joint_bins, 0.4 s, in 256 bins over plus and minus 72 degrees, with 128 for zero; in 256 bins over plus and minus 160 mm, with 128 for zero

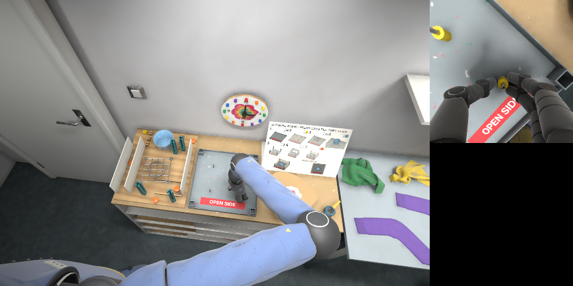R joints 89 69 -121 105 -60 -14 -91, 617 -559 29, 5 -7 -100, -82 -58 0, 19, tips 0 -21 177, 15 21 178, -15 20 178. Torso joints 826. Base. Camera 131 -499 1312, 52 6 -85, 11 -99 0

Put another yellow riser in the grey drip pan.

129 128 128 129 127 128 128 43 128 128 128 128 128 128 128 128 128 128 128 128 128
